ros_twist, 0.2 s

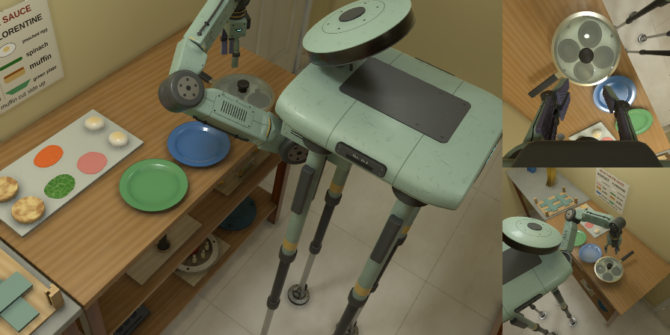R 546 -117 238, 0 0 -100, -82 58 0, 58. Base. Camera -202 970 1226, 33 -57 -75, -81 -58 9

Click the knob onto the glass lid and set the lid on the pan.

finished: true
